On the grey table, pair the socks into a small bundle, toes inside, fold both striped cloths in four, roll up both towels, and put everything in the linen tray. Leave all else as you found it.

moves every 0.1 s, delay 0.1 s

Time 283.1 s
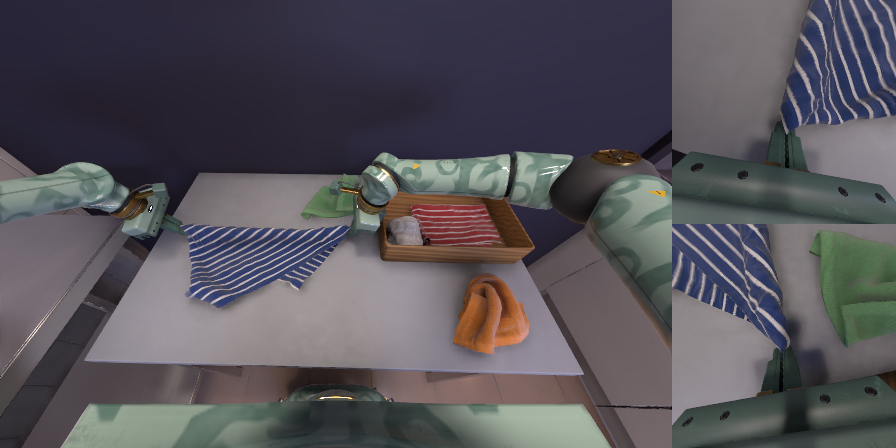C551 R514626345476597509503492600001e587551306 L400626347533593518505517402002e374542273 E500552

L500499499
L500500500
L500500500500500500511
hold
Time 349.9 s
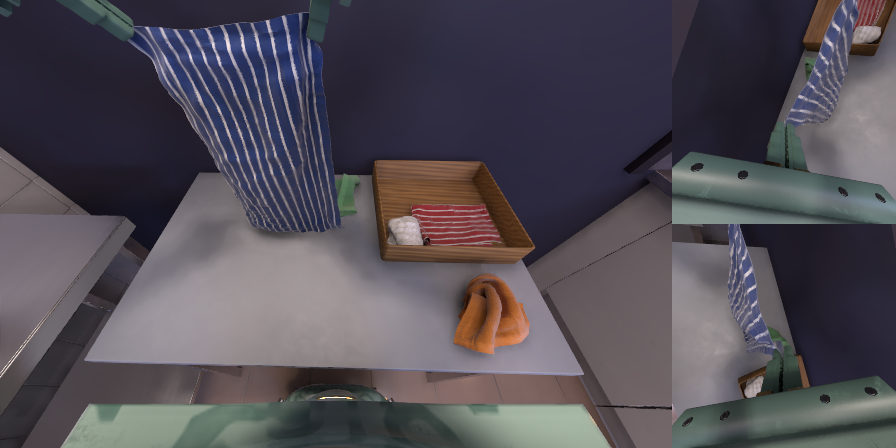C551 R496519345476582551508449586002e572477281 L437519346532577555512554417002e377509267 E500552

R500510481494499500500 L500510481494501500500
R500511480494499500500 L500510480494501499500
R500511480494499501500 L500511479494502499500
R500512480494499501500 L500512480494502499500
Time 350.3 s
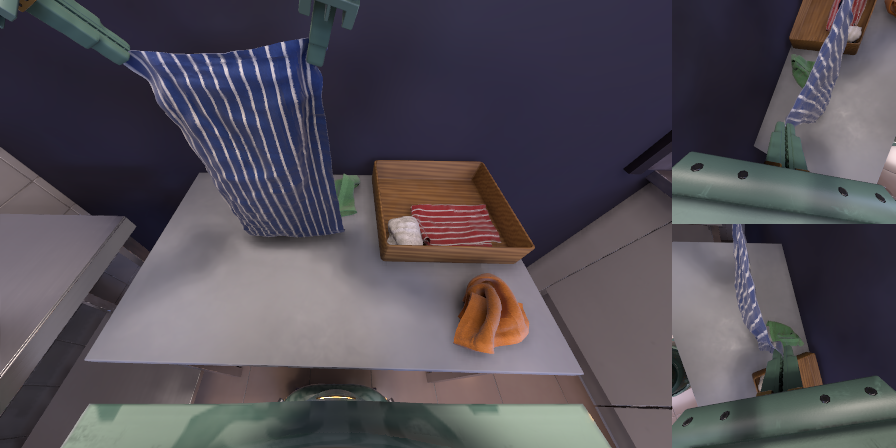C551 R496524337474586543507457590002e575478281 L437524338534581548511547412002e375511264 E500552

R500513480494499500500 L500513480494501500500
R500514480493499499500 L500514480493501500500
R500515480493499499500 L500515480492501501500
R500517480493499500500 L500516480492501501500
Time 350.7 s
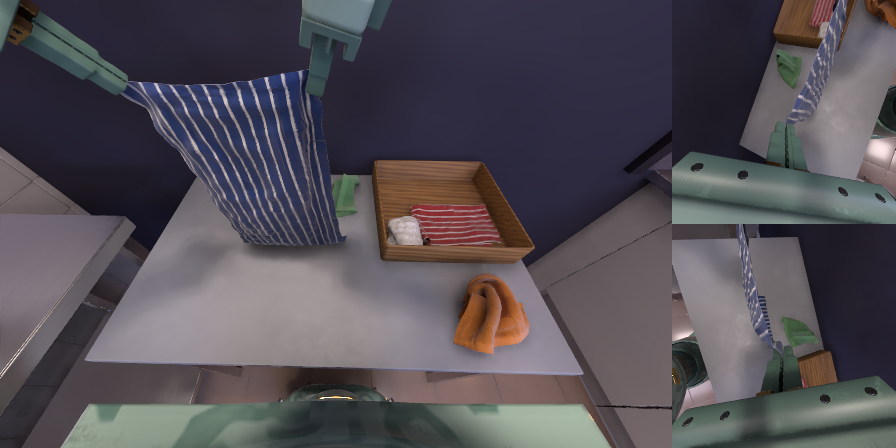C551 R496530329474590535506465594002e577478282 L437529330535585539509539408002e373514261 E500552

R501518480493499500500 L501518480492501500500
R501519479493500499500 L501519479492502500500
R500519479493499499500 L500519479492502501500
R499519479493499500500 L500519479492501501500
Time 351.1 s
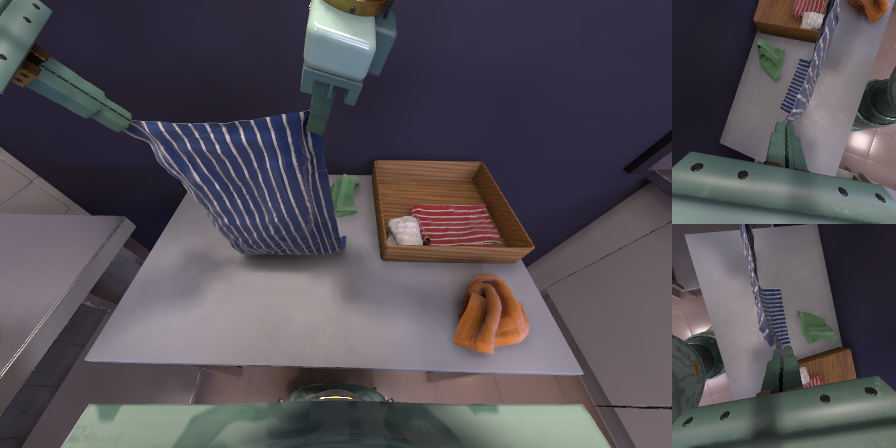C551 R496538320474593526505475597002e578480283 L437537321535589529507528404002e371517259 E500552

R500519479493499500500 L500520480492501500500
R501520479493499499500 L500520480492502500500
R500519480493499499500 L500519480492502500500
R500519481493499500500 L500518480492501500500
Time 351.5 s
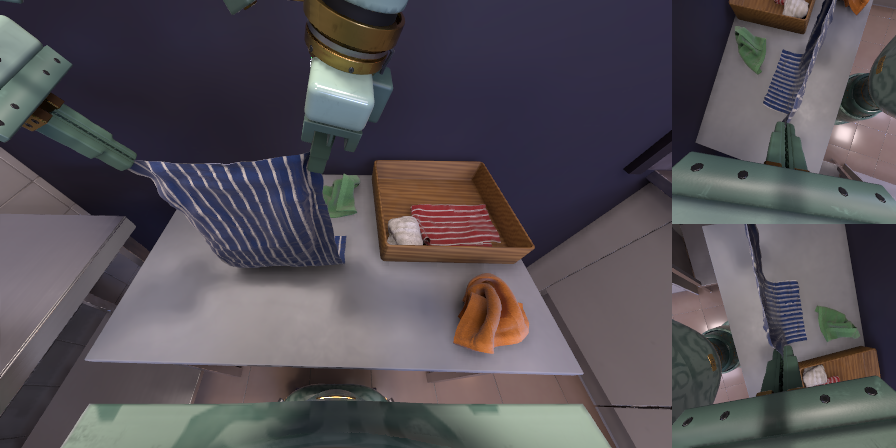C551 R496546312475595516503484599002e579483285 L437546313534592518505517402002e369520256 E500552

R500519481493499500500 L500518481493501501500
R501518481493499500500 L500518481493501501500
R500518480493499500500 L500519480493501501500
R500519480493500499500e498504505 L500520480493501501500
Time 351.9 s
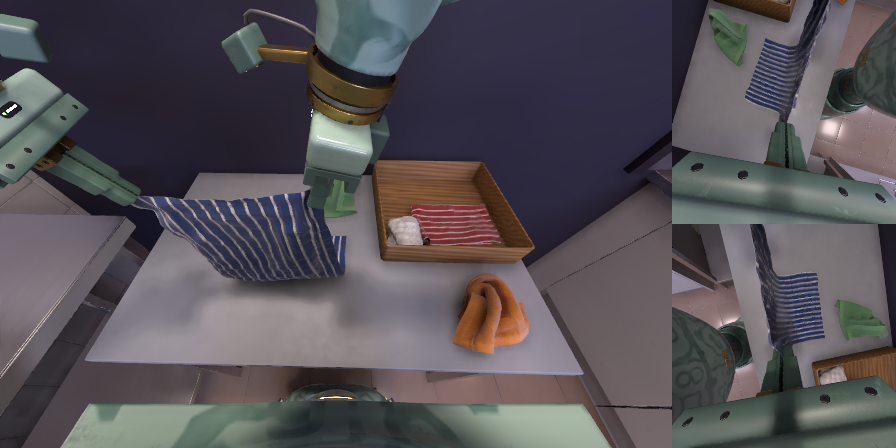C551 R496554304474597506502494600002e579486289 L436554305534594508504507400002e367524254 E500552

R500520480494499499500 L500519480493502501500
R500520480494499500500 L500519480493502501500
R500520480494499500500 L500520480493501501500
R501519481493499500500 L500519481493501500500
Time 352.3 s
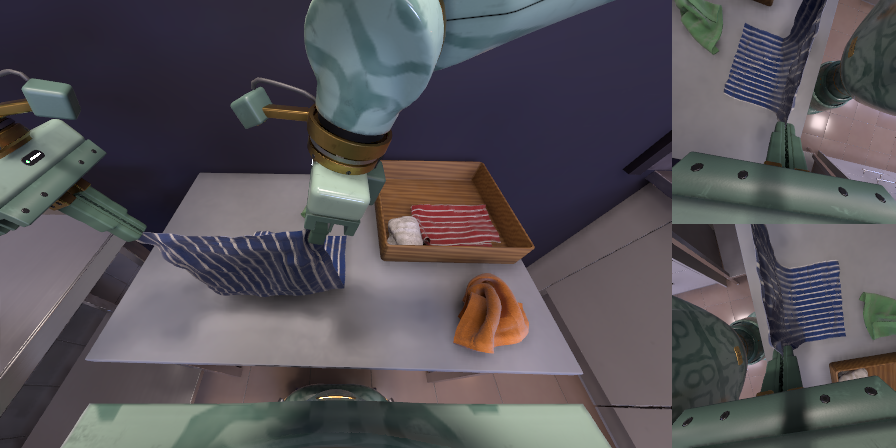C551 R495563296475597497501504600002e578489291 L436563297532595498501497400002e366527251 E500552

R500518482493499500500 L500518482493501500500
R500517482494499500500 L500517483493501501500
R500516484494500499500 L500516484493501501500
R500514485494499499500 L500515485493501501500
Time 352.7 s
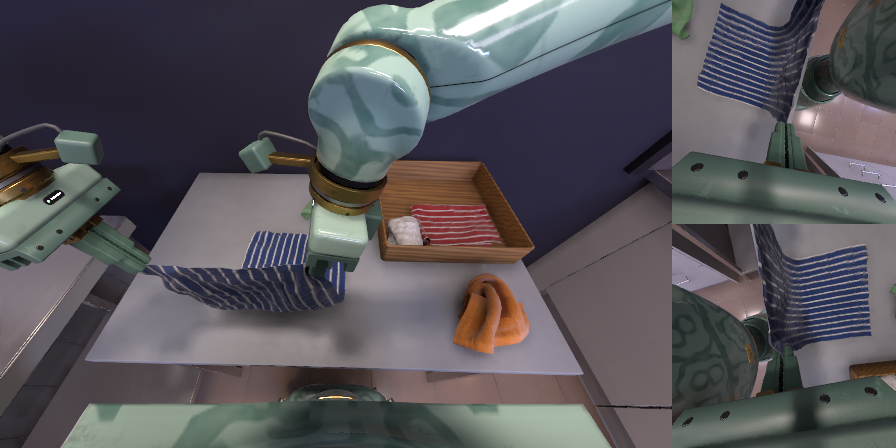C551 R495571288476596488500513599002e577493295 L436571289532594488500487401002e365531249 E500552

R500513487494499500500 L500513486493502501500
R501510489494499500500 L500510489493502501500
R501506493496500500500 L500506494
hold
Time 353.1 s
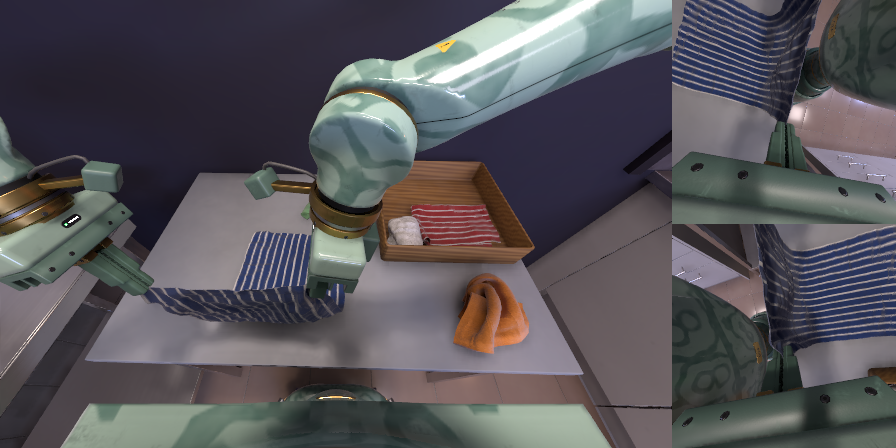C551 R495576283476595479499521598002e576497298 L436576284530593478498478403002e365532249 E500552

L500499499
hold
hold
hold
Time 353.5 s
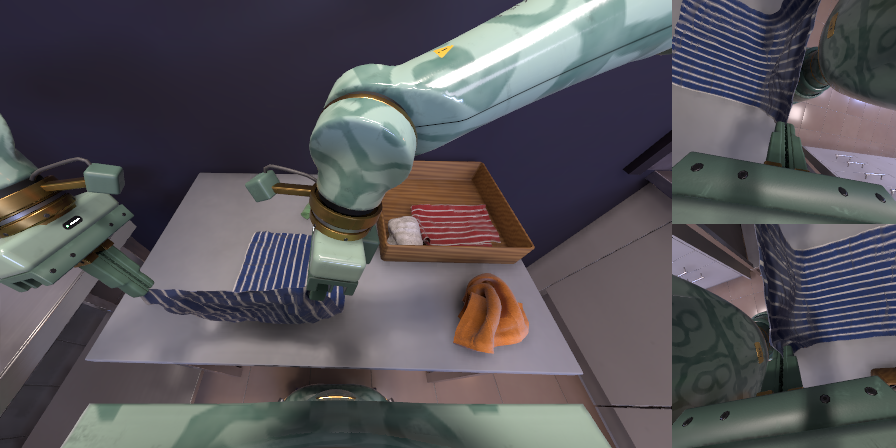C551 R495576283476595479499522598002e576498299 L436576284530593478498478403002e365532249 E500552

hold
hold
hold
hold
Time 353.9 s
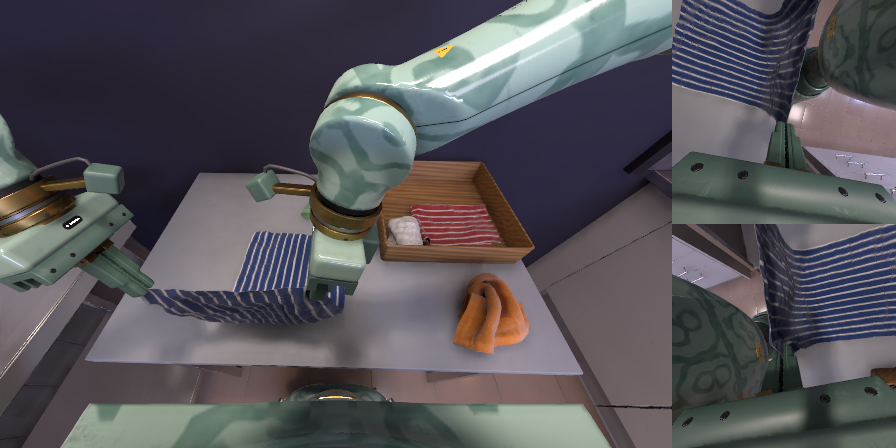C551 R495576283476595479499522598002e576498299 L436576284530593478498478403002e365532249 E500552

hold
hold
hold
hold
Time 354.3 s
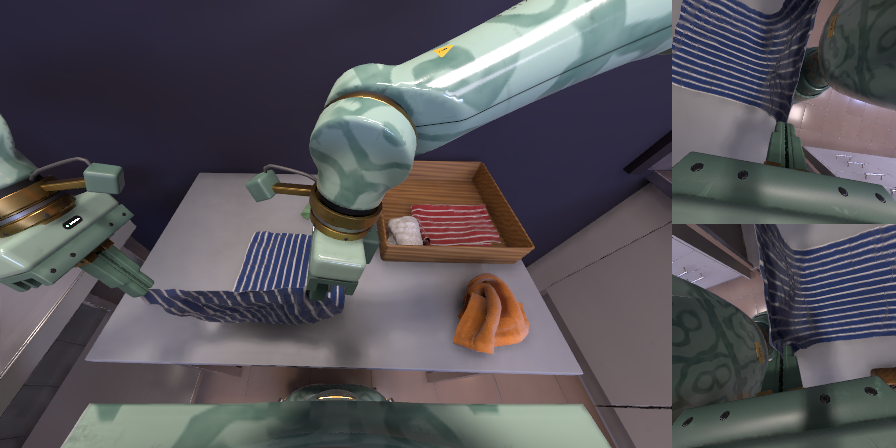C551 R495576283476595479499522598002e576498299 L436576284530593478498478403002e365532249 E500552

R501502506 L501502507
R502504513499500500500e500503501 L502505514e504491513
R503506519e503506503 L503506520499501501500
R503506521e504510505 L502506523
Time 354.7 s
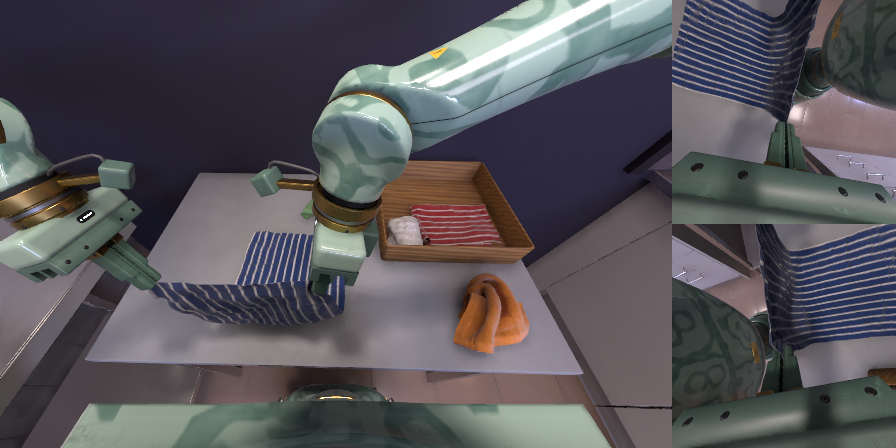C551 R496578287476595478499522597002e576499299 L437577288530593478498477403002e366531252 E500552

R503507522499501500500e504510505 L503507524
R503507523e502511505 L503508524
R503508523e501511505 L502509524500501501500
R504510523e500511505 L503509524
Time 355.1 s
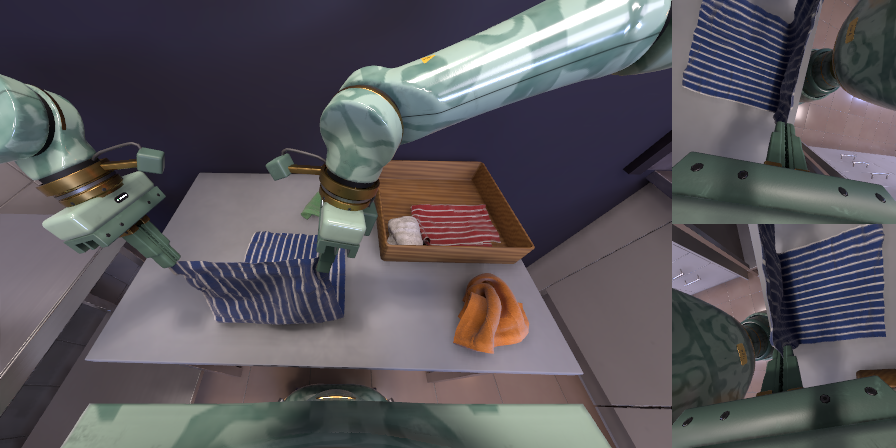C551 R497581296476594477500524597002e578503301 L438581298529593477497477403002e369527260 E500552

R504511522499501499500e499510505 L503511524500501501500
R503513520 L503514524499501501500
R503517520 L503517523
R504520521499500499500 L504519523500500501500
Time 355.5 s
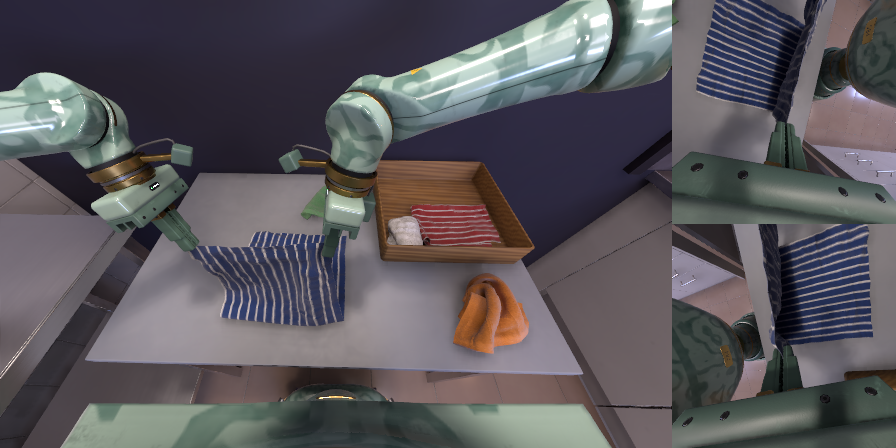C551 R498586306477594476501525597002e577508304 L439586309527593475496475403002e374525270 E500552

R504521521 L504521523500501501500
R504522520499500500500 L504522523499501501500
R504523520499501500500 L504523522
R504523519499501499500 L504523521500500501500
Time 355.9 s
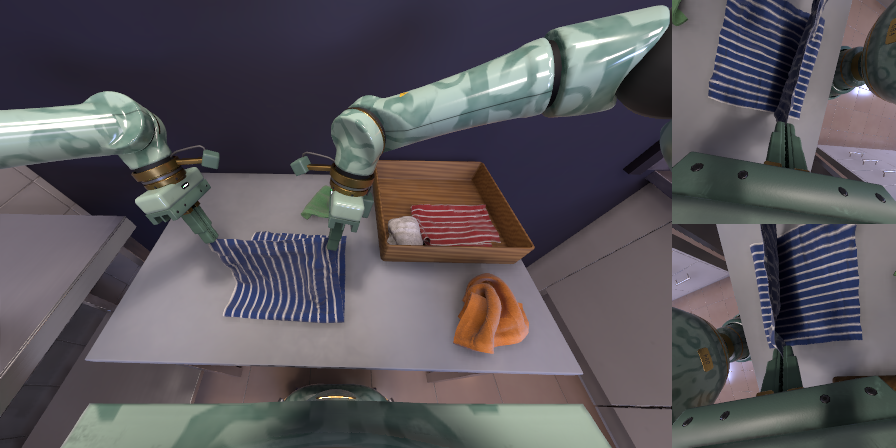C551 R500596315478594474501527596002e576515306 L441595319526593473495473404002e379527280 E500552

R503523518 L503523520500501501500
R503523518499501499500 L502523520500501501500
R503524518 L503524520499501501500
R503524518499501500500 L503524519499501501500
